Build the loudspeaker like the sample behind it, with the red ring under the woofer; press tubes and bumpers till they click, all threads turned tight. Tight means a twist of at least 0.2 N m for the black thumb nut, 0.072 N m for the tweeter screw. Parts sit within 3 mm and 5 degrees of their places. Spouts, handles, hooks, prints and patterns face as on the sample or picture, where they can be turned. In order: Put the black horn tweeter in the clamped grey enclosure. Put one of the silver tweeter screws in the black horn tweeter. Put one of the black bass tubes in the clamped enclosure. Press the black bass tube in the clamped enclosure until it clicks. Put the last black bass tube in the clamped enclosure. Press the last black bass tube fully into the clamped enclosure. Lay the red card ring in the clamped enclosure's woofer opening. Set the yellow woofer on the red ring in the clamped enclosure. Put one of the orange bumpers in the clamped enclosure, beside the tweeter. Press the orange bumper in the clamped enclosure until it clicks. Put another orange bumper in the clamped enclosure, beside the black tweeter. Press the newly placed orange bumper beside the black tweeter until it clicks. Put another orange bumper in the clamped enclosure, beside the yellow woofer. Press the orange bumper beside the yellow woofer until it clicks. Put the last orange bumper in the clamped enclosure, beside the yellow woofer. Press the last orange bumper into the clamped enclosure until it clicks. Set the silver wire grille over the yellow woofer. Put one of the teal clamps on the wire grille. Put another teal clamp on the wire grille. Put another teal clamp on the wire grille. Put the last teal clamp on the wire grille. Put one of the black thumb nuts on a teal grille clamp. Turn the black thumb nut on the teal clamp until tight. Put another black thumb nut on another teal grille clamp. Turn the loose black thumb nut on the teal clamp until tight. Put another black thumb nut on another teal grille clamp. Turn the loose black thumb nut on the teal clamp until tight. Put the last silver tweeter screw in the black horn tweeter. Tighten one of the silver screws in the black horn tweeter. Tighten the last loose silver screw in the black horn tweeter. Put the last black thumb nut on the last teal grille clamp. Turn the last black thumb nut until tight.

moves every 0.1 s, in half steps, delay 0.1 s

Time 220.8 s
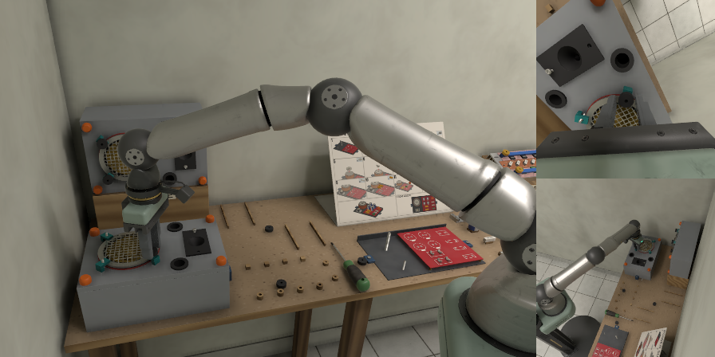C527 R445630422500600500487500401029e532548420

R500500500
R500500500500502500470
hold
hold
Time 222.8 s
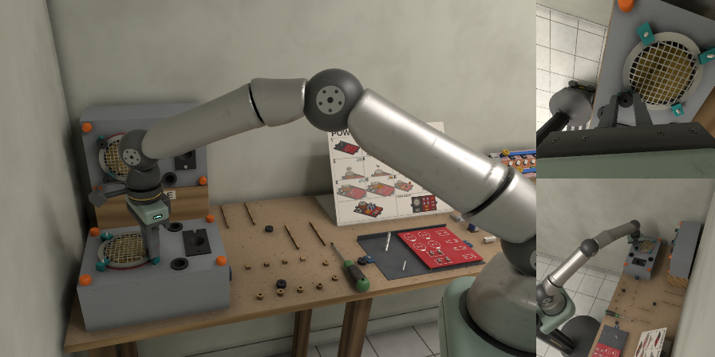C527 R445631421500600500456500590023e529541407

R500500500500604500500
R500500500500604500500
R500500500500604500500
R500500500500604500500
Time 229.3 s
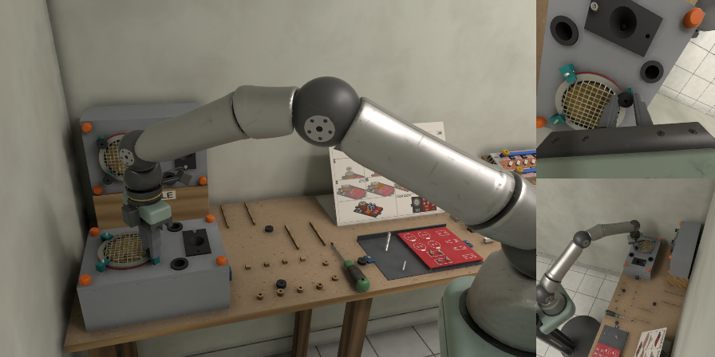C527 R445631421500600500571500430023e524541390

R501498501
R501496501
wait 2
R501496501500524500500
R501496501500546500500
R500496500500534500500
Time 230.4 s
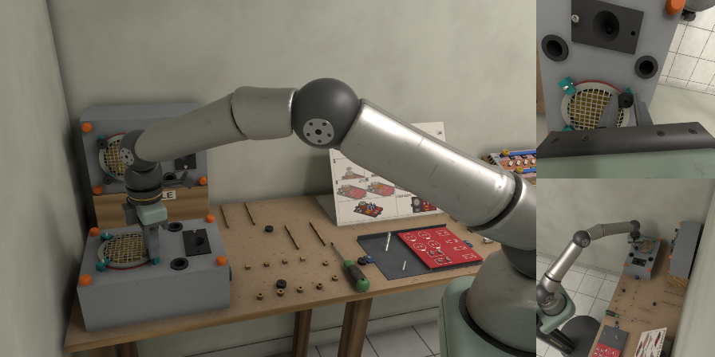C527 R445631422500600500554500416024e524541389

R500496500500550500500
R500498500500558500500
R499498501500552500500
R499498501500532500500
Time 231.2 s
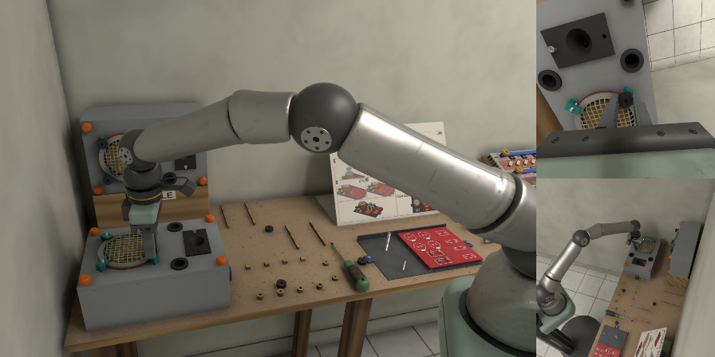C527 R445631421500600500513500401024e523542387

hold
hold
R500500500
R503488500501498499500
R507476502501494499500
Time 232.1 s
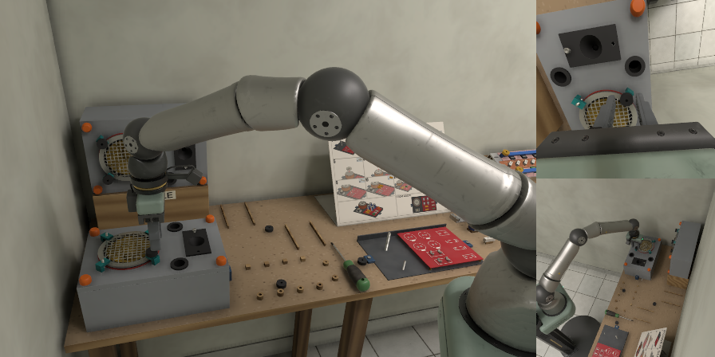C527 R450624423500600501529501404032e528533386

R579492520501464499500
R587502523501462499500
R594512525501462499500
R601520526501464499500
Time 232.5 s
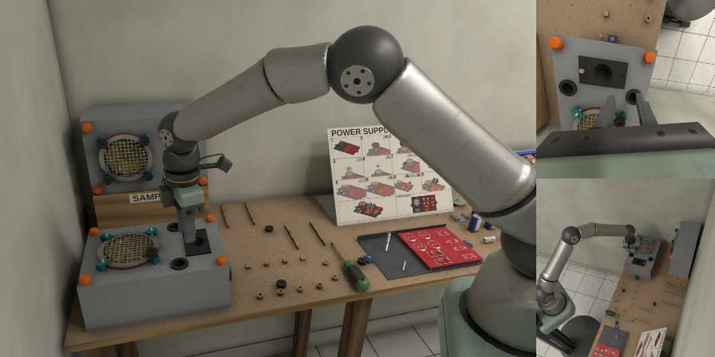C527 R465623427500600502552502415032e536522387

R601528526500464497500
R598534526500464497500
R595542526503464497500
R593548523503464497500
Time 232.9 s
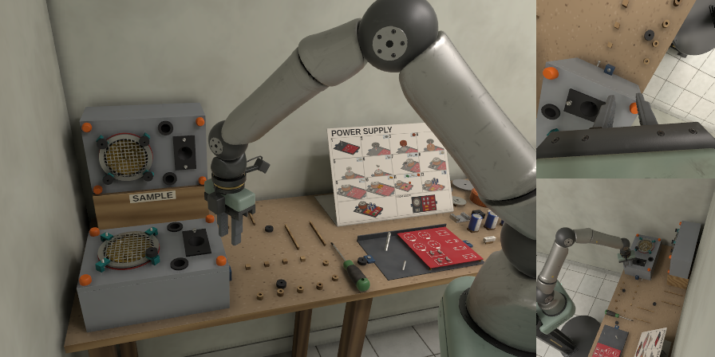C527 R491630433500600503577502436032e547512393

R586558521500464497500e520496542
R579566520500464497500e511506547
R565570516500464497500
R549572512501466499500
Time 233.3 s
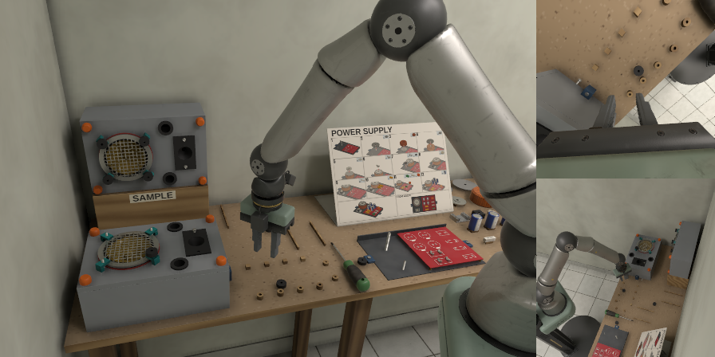C527 R507642437501600504590501457032e550511400

R532568508501476499500
R517558503500486497500
R506542503
R501526501500498500500
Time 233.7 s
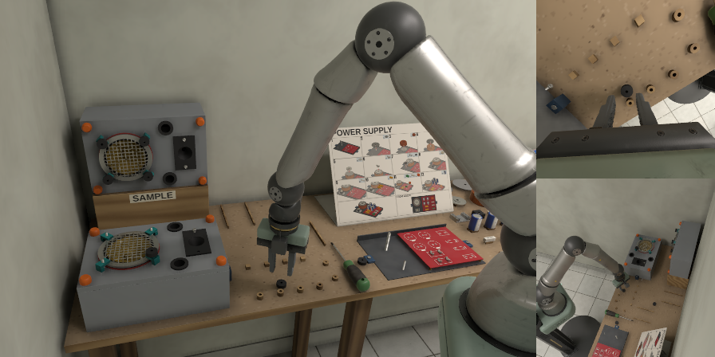C527 R515656439501600505597500475032e546518408

R500512500
hold
hold
hold
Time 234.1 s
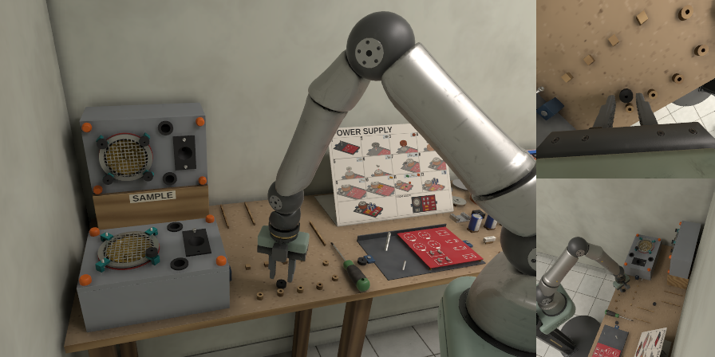C527 R515660439501600505597500476032e545521409

R500510500
R501520499
R501522499
R500516500
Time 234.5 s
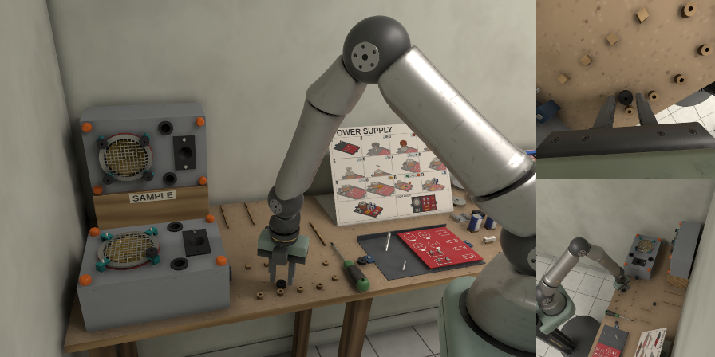C527 R516663439502600505597500476032e544522410

R500510500
hold
hold
R500498500500500500468
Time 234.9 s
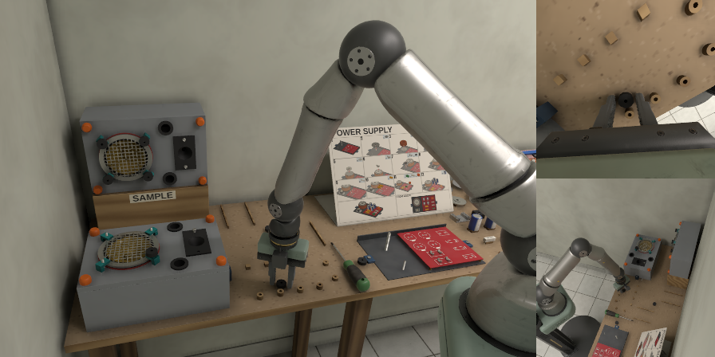C527 R515665439501600505597500476032e543524411

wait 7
R500502500
hold
R500502500
hold
hold
R500488500
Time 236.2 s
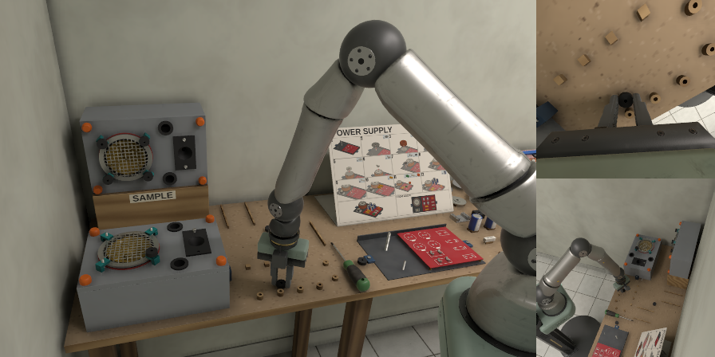C527 R515665439501600505597500476023e543524411

R497470500500498500500
R490448501500488500500
R477432502500476500500
R459424503500470500500
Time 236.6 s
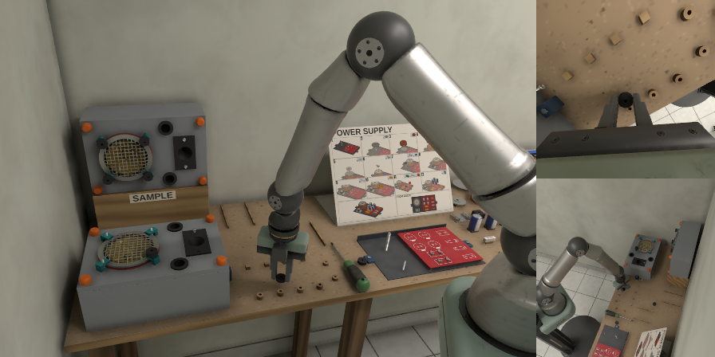C527 R515658439501600505598500480023e546519409

R443422504500466500500
R432428506499464499500
R423434506497466500500
R415442505499468501500
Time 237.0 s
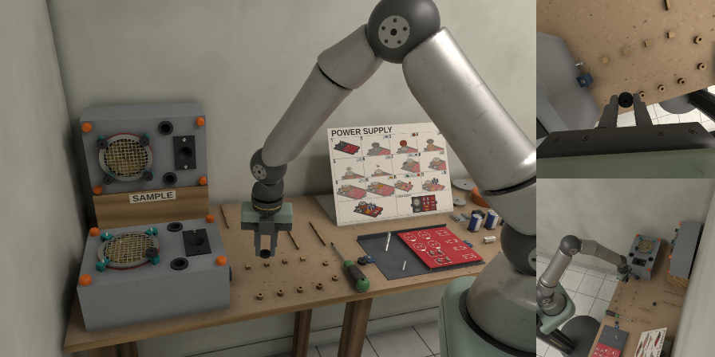C527 R501639440500600505600500509023e551513406

R412448505500468500500e490514510
R409454505500470500500
R406458508500470500500
R403464508501468501500
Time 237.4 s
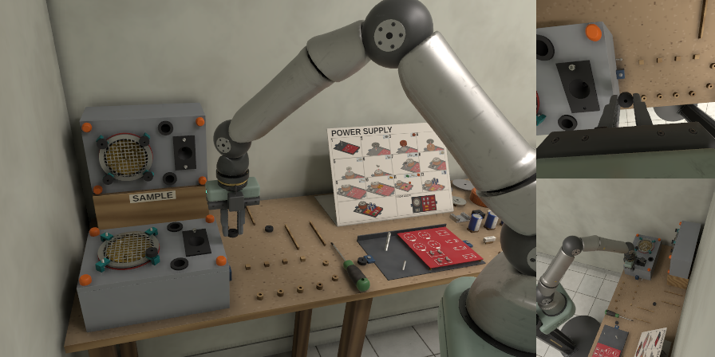C527 R483629441499600504595500530023e549516407

R402472506501468501500
R402476506499466501500
R402482506499464501500
R409490508501464501500
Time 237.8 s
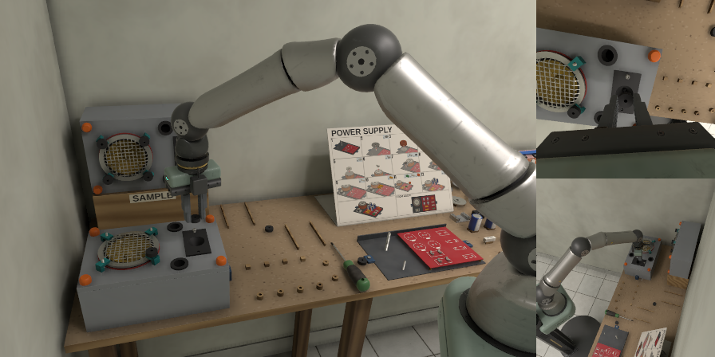C527 R459621443498600503583500556023e537531411

R418498506503466503500
R433508505501466501500
R449516504501468501500
R465520503500476503500
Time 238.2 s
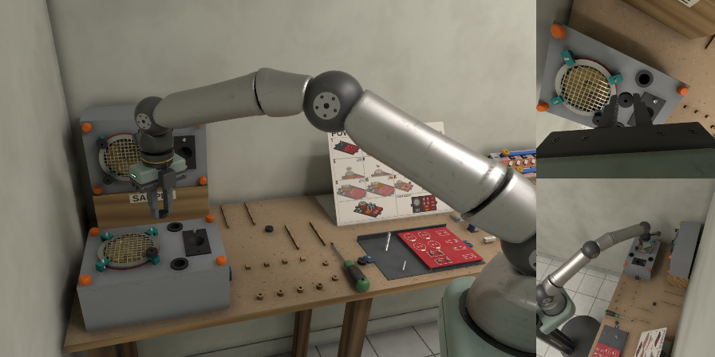C527 R442622445497600503565500576023e527550412

R477522502500484503500
R489522502501490501500
R497518500
R500510500500500500500
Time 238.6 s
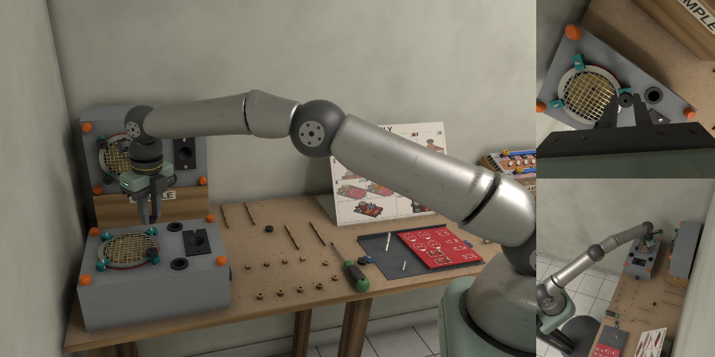C527 R438627445495600503556500583023e525556412

hold
hold
hold
R500504500
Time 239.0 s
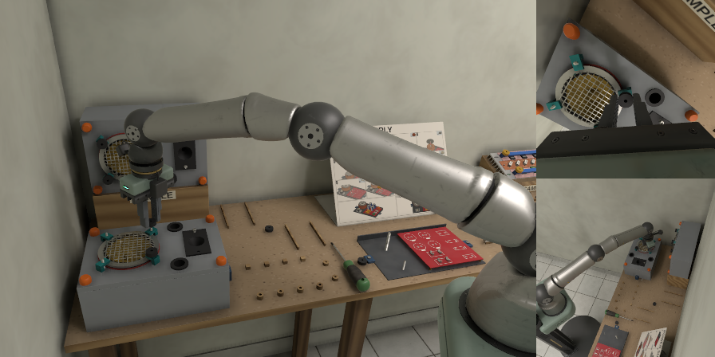C527 R438628445495600503556500583023e525556412

R499510499
R500512497
R500510500
hold
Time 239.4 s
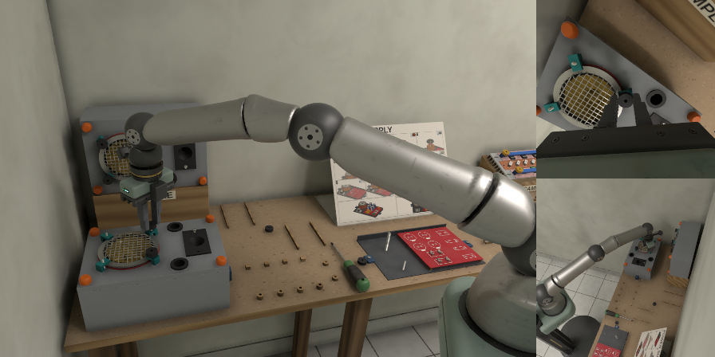C527 R438630445495600503556500583022e525557413

hold
R500500500499546501500
R500502500497590503500
R500502500494602503500
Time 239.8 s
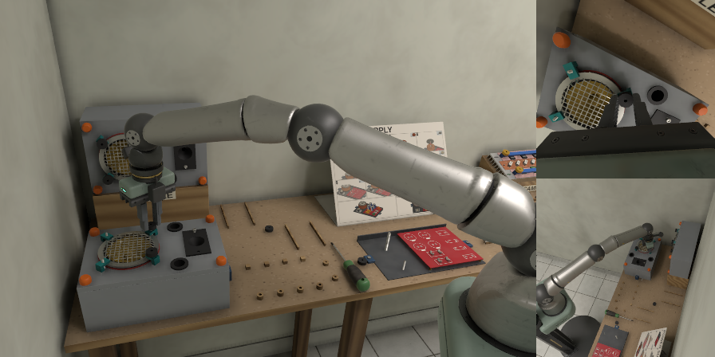C527 R438630445496600504581501559022e524557411

R500502500493602504500
R500500500494604505500
R500500500494604505500
R500500500494604505500
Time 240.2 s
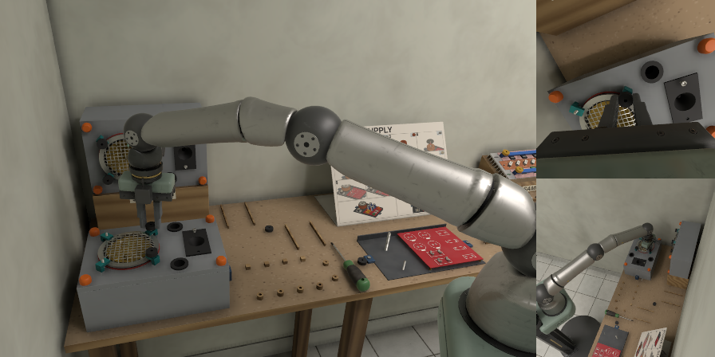C527 R438630445496600503599504484022e523557409

R500500500496604504500
R500500500496604504500
R500500500496604504500
R500500500496604504500
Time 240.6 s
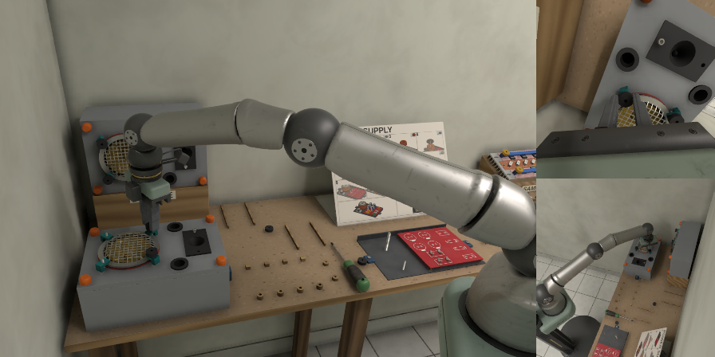C527 R438630445496600503556505417022e522558407

R500502500496602504500
R500502500496604504500
R500502500496598504510
R501502499497558503508
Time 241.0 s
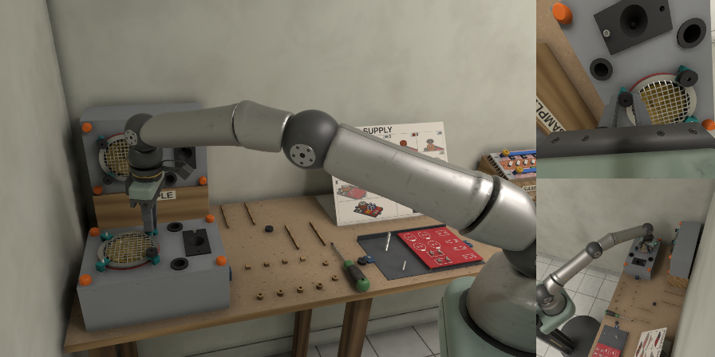C527 R438630445496600503482502402027e522558405

R500500500499518501500
R500498500
R500500500500492500500
R500500500501454499500
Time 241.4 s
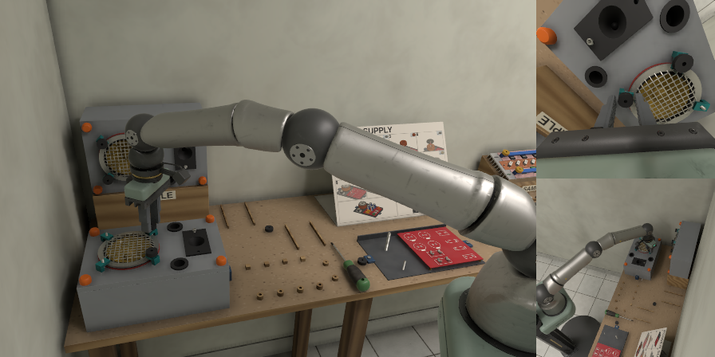C527 R438630445495600503476502403030e522557405

R500500500504414496500
R500498500504398496500
R500498500504396496500
R501500501506394497500
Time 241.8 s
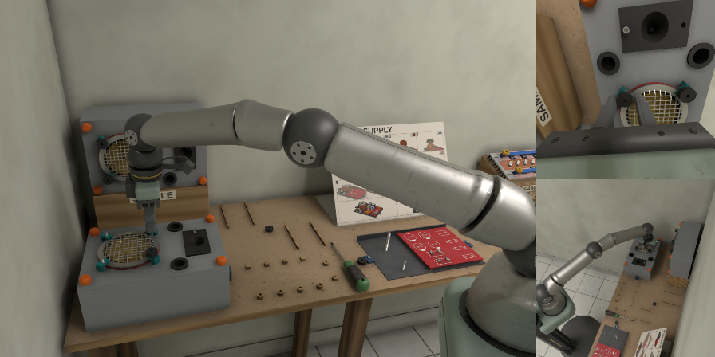C527 R438630445496600503547505412030e522557407

R500500500504394499500
R499500499503394497500
R499500501504394496500
R500500500504394496500
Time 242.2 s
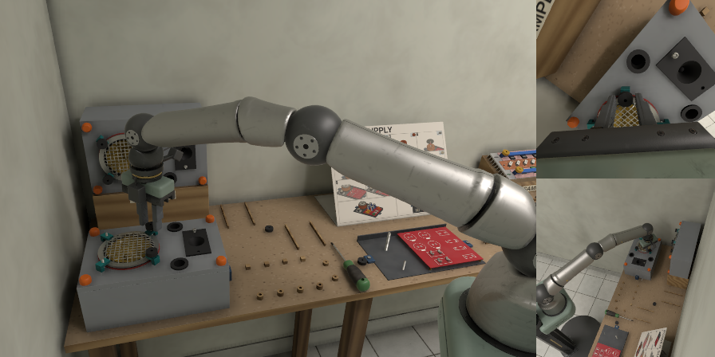C527 R438630445495600503593505465030e523557408

R501500499504394496500
R500500500506394497500
R500500500506394497500
R501500501504396496500
